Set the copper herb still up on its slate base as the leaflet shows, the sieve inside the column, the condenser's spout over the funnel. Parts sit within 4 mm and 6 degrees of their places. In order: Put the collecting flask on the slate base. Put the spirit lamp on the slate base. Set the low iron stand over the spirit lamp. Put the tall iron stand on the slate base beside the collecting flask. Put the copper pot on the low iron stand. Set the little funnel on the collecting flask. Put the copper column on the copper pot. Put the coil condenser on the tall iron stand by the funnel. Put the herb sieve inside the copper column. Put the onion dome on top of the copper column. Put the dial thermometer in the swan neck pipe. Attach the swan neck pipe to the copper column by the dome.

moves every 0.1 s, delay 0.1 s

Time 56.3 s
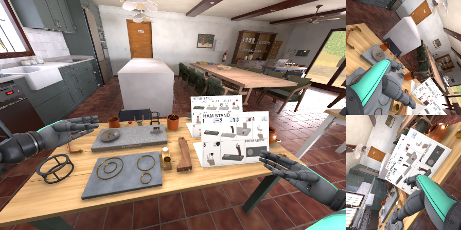C531 R582578313410499543541530586096t515488623i521606624m504606625r487607622l472604602e588576190 L430559334584510554554470421096t515512623i521394624m504394625r487393622l472396602e418604225 E482524

hold
E510508
E533527
E558548
E569557
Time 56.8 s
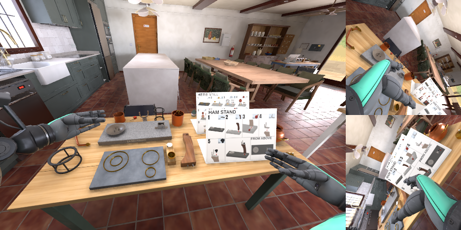C534 R587577307413499549547530583096t515488623i521606624m504606625r487607622l472604602e585575184 L437558339587510548548470418096t515512623i521394624m504394625r487393622l472396602e418602231 E486527

E557547
hold
hold
hold
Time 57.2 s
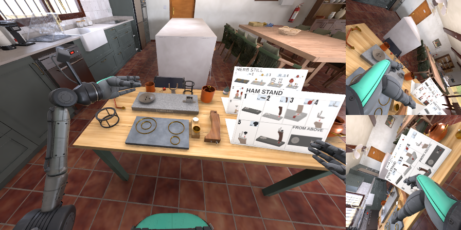C545 R603573288426499567564530571096t515488623i521606624m504606625r487607622l472604602e574571168 L463554352596510527529470409096t515512623i521394624m504394625r487393622l472396602e421598251 E499538

hold
hold
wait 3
R500500502498498498500
R501502506496496495500e514499505
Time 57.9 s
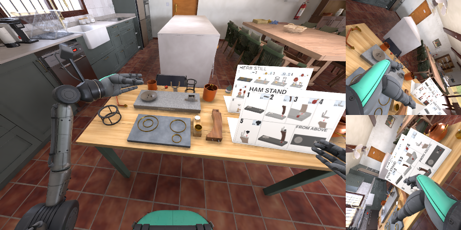C546 R603572287426500568564530570096t515488623i521606624m504606625r487607622l472604602e573571168 L464553352596510526528470409096t515512623i521394624m504394625r487393622l472396602e421598252 E500538

R504503510493494492500e522500509
R506503513491493489500e529498512
R509502516488492486500e536495516
R514500519486492483500e541493521
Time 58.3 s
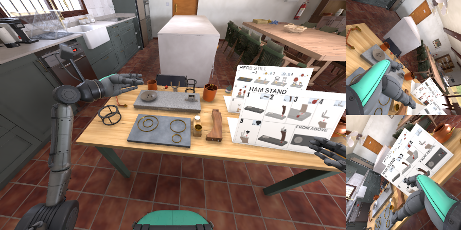C546 R605574291421517559562529573096t515488623i521606624m504606625r487607622l472604602e582570171 L464553352596510526528470409096t515512623i521394624m504394625r487393622l472396602e421598252 E500538

R519496522486494481500e544489526
R523492525486496479500e544486529
R527485527486499478500e543483533
R529478529488502477500e540480536
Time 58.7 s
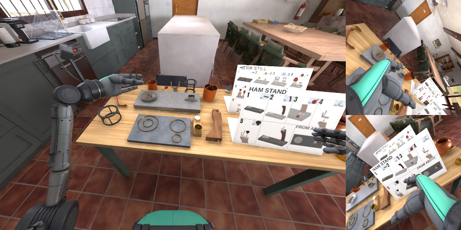C546 R613573300427550546564527572096t515488623i521606624m504606625r487607622l472604602e600566182 L464554352596510526528470409096t515512623i521394624m504394625r487393622l472396602e421598252 E500538

R529471530490504477500e535480536
R527466529493506479500e530478536
R523463527496507481500e524479533
R519464524498507483500
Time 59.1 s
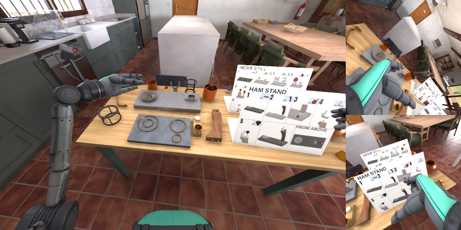C546 R626562313449576541575514565096t515488623i521606624m504606625r487607622l472604602e615557197 L464554352596510526528470409096t515512623i521394624m504394625r487393622l472396602e421598252 E500538

R514468519499507487500
R509475513500505491500
R505484508501503494500
R502493503
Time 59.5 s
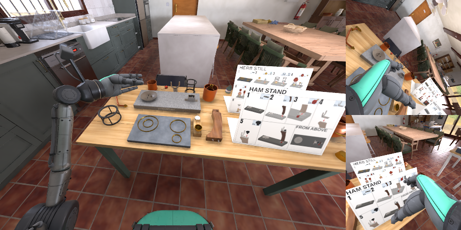C546 R633550320467584544581501559096t515488623i521606624m504606625r487607622l472604602e622550208 L464554352596510526528470409096t515512623i521394624m504394625r487393622l472396602e421598252 E500538

hold
R500500500
R500500500
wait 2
Li501500500m501500500r500516501l500505502
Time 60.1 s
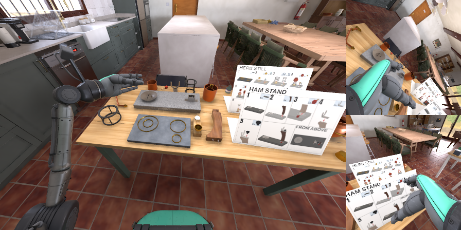C546 R633549321468584544581500558096t515488623i521606624m504606625r487607622l472604602e622549209 L464554352596510526528470409096t515512623i521394624m504394625r487393622l472396602e421598252 E500538

Li502500500r500543492l502529507
Lm502500500r502562465l506558491
Lr503548448l507559463
Li501500500l505533455
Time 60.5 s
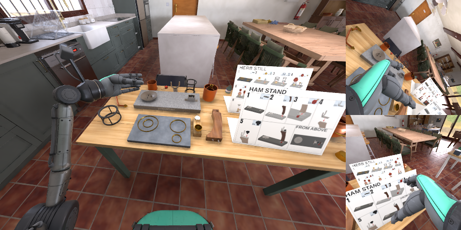C546 R633549321468584544581500558096t515488623i521606624m504606625r487607622l472604602e622549209 L464554352596510526528470409096t515512623i523395624m506394625r488450601l475442604e421598252 E500538

Ll501507468
Ll500499489
Lr500500495l500500495
hold
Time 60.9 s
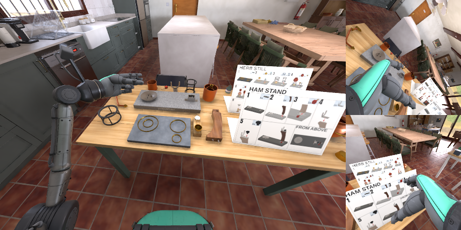C546 R633549321468584544581500558096t515488623i521606624m504606625r487607622l472604602e622549209 L464554352596510526528470409096t515512623i524395624m506394625r490460570l479461563e421598252 E500538

Ri501500500m501500500r500484501l500495502
Ri502500500r500456492l502471507
Ri502500500m502500500r502438465l506442491
Rr503452448l507441463
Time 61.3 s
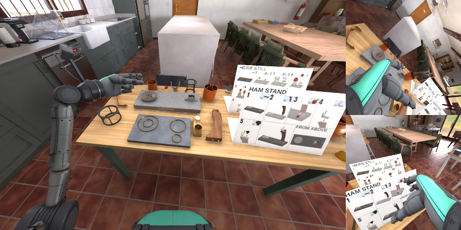C546 R633549321468584544581500558096t515488623i522605624m505606625r487575619l473586608e622549209 L464554352596510526528470409096t515512623i524395624m506394625r490460566l479461560e421598252 E500538

Rr502478457l505467455
Rl501493468
Rr500500495l500501489
Rt500501500i501497501m500498500r500501496l500500495 Lt500498501i500502501m500502500
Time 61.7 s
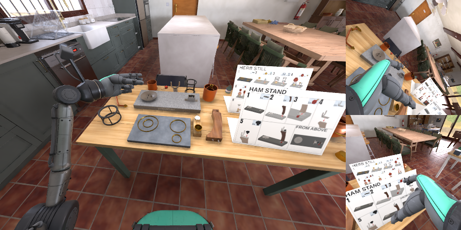C546 R633549321468584544581500558096t515488623i523606624m506606625r490540570l478539564e622549209 L464554352596510526528470409096t515512623i524395624m506394625r490460566l479461560e421598252 E500538

Rt500503501i500496501m500499500 L499506495498498504500t500496501i500504501l500500499
Rt500511503i500492502m500494501r500500497l501500497 L498515489496496508500t500499500m500501500
Rt500506501i500496500m500496500r500500499l501500499 L497523484495494512500t500497501
R500499500500501500500t500505500i500497500m500496500 L496527482494492514500t500487502i500504501m500506500r500499499l501500499
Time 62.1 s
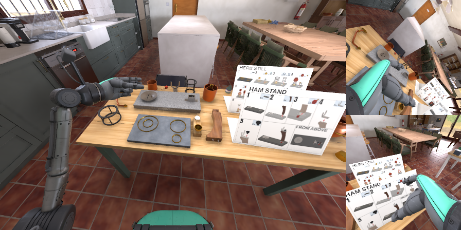C546 R633549321468584544581500558092t515494625i523599626m506603626r490540566l479539560e622549209 L464558349594518530534469411096t515510624i524399625m506395625r490460566l478461559e420599249 E500538

Rt500501499i500497499m500496499 L496529482493492515500t500496501i500501500m500501500r500499500l501500500
R500500500t500503500i500496500m500496500 L497529482493492515500t500496500i500505500m500505500
Rt500505500i500495500m500495500 L497529482493492515500t500500499m500505500r500500501l500500501
Rt500505500i500495500m500495500 L497529481493492515500i500504500m500505500
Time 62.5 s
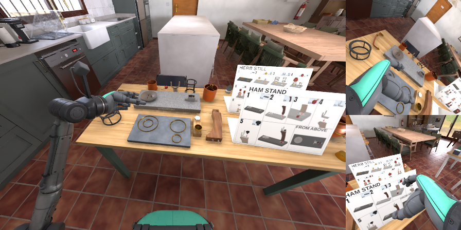C546 R633549321469584545582500557083t515498625i523595625m506598625r490540566l479539560e622549209 L462572342583541538552470420087t515503625i524403626m506399625r490459566l479461559e417600241 E500538

Rt500504500i500495500m500495500 L497529481493493515500t500497500i500503500m500505500
Rt500504500i500496500m500495500 L498529482493493515500t500493501i500503500m500504500r500500499l500500499
Rm500495500 L498530483493492515500t500483501i500508501m500509500r500500497l500500498
Rt500508500i500496500l500500499 L498530483493492515500t499500500i500499500m500501500r499500500l501500500
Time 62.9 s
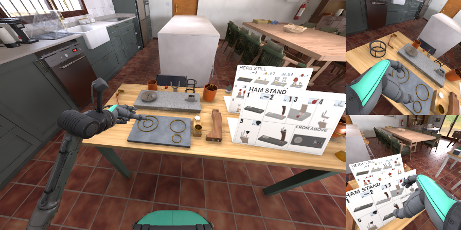C546 R633549321469584545582500557072t515503625i523589625m506591625r490540566l479539560e622549209 L460585334567562541566475430076t515497625i524407626m506406625r490460566l479461559e415600234 E500538

Rt500500499i500499500m500499500l499500500 L498530482493492515500t500505499i500498500r500500501l500500501
Rt500500499m500499500l500500501 L498530482493492515500e497499496
Rt500498500l500500501 L498530482492492515500t500504499
Rl501500500 L498530483492492515500
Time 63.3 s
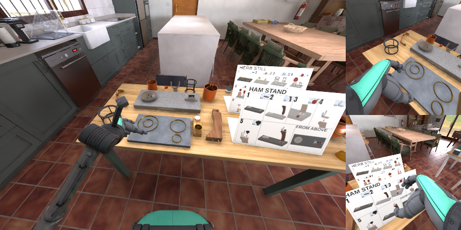C546 R633549321469584545582500557068t515506624i523588625m506589625r490540566l478539560e622549209 L458599327546579541579485441077t515499625i524407626m506407625r490460566l479461560e414600230 E500538

L499529484493493514500
L499527485494494513500
L499522488495495511500
L499517491496496509500
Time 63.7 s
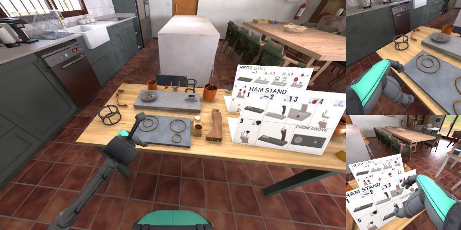C546 R633549321469584545582500557067t515506624i523588625m506589625r490540566l479539560e622549209 L457611320525590537587496450078t515500624i524406626m506406625r490460566l479461560e415601229 E500538

L499510495497497505500
hold
hold
L500499500
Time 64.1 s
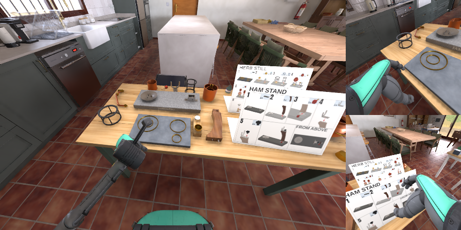C546 R633549321469584545582500557067t515506624i523588625m506589625r490540566l479539560e622549209 L456615318518592534589500453078t515500624i524406626m506406625r490460566l479461560e416601229 E500538

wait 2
B500499501
B499493504
B498484509
B497475514
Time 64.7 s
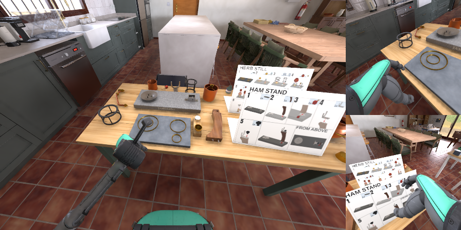C546 R633548321469584545582500557067t515506624i523588625m506589625r490540566l479539560e623549208 L457615318519592534588499453078t515500624i524406626m506406625r490460566l479461560e417601230 E500538

B497468518
B496461522
B496456525
B495453527
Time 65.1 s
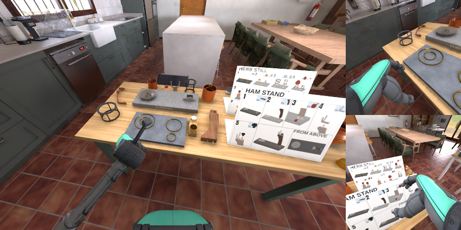C546 R633549321469584545582500557067t515506624i523588625m506589625r490540566l479539560e620549208 L456615318518592534588500453078t515500624i524406626m506406625r490460566l479461560e415601230 E500538

B495452527
B495452527
B496455526
B496460523
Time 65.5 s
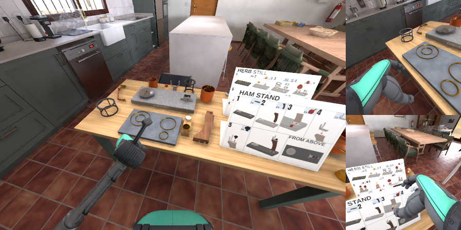C546 R633549321469584545582500557067t515506624i523588625m506589625r490540566l479539560e620549208 L456615318518592534588500453078t515500624i524406626m506406625r490460566l479461560e414601231 E500538

B497466519
B497473515
B498482510
B499491505
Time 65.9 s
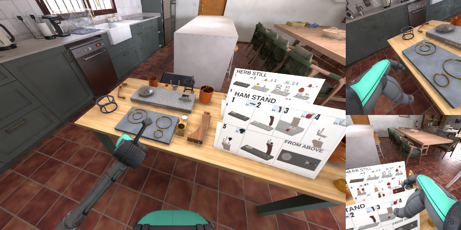C546 R633549321468584545582500557067t515506624i523588625m506589625r490540566l479539560e621549208 L456615318518592534588500453078t515500624i524406626m506406625r490460566l479461560e415601230 E500538

B499495503
B497491506
B494483510
B491475514
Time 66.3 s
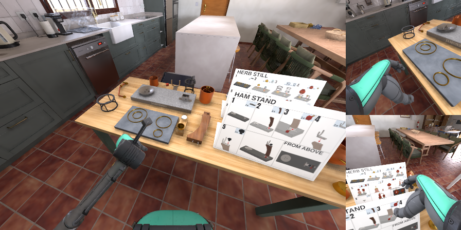C546 R633548321469584545582500557067t515506624i523588625m506589625r490540566l479539560e623549208 L457615318519592534589499453078t515500624i524406626m506406625r490460566l479461560e417601230 E500538

B490469518
B488464522
B487460524
B486457526
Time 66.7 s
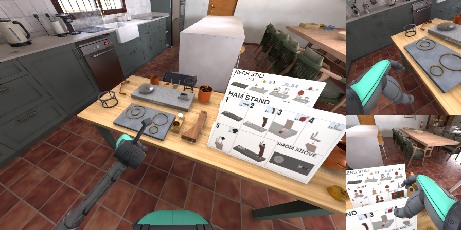C546 R633549321469584545582500557067t515506624i523588625m506589625r490540566l479539560e620549208 L456615318518592534588500453078t515500624i524406626m506406625r490460566l479461560e415601231 E500538

B486456526
B486457526
B487458525
B488462523
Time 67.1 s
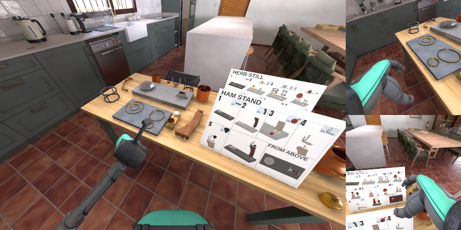C546 R633549321468584545582500557067t515506624i523588625m506589625r490540566l479539560e620549209 L456615318518592534588500453078t515500624i524406626m506406625r490460566l479461560e414601231 E500538

B489467519
B491473516
B494480512
B496488507
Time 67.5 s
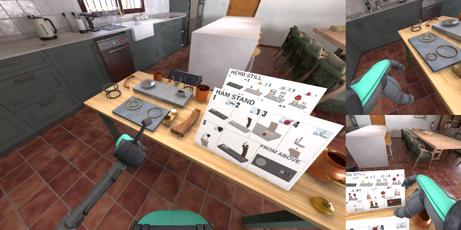C546 R633549321468584545582500557067t515506624i523588625m506589625r490540566l479539560e621549209 L456615318518592535588500453078t515500624i524406626m506406625r490460566l479461560e415601230 E500538

R497499501
B498497502
B496494505
B492489508
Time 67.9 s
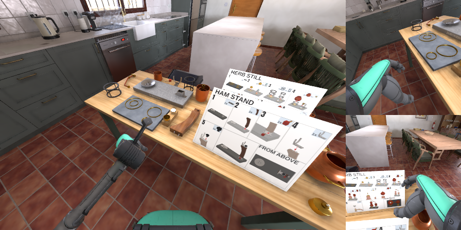C546 R633549321469584545582500557067t515506624i523588625m506589625r490540566l479539560e623549208 L456615318518592534588500453078t515500624i524406626m506406625r490460566l479461560e417601229 E500538

B489486510
B486482512
B484478515
B482475518
